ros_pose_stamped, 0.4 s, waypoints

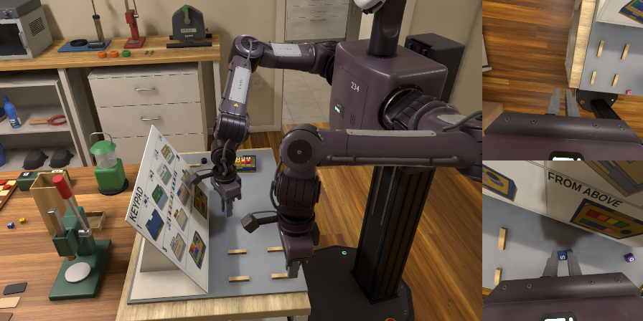R 506 19 52, 1 0 -100, 22 -98 0, 17. L 450 387 189, 0 0 -100, -18 -98 0, 10. Base. Camera 668 855 800, -20 -81 -56, -96 26 -3
right_pose: {position: {x: 0.5059, y: 0.0192, z: 0.0523}, orientation: {x: 0.994, y: 0.110, z: 0.004, w: 0.001}}
right_gripper: {position: 0.0168}
left_pose: {position: {x: 0.4503, y: 0.3871, z: 0.1895}, orientation: {x: 0.996, y: -0.088, z: 0.001, w: 0.001}}
left_gripper: {position: 0.0096}
base: {forward: 0.0000, left: 0.0000, turn_left: 0.000}

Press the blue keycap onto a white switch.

right_pose: {position: {x: 0.4478, y: -0.1077, z: 0.0801}, orientation: {x: 1.000, y: -0.003, z: -0.001, w: 0.000}}
right_gripper: {position: 0.0000}
left_pose: {position: {x: 0.4501, y: 0.3860, z: 0.1901}, orientation: {x: 0.996, y: -0.088, z: 0.001, w: 0.000}}
left_gripper: {position: 0.0098}
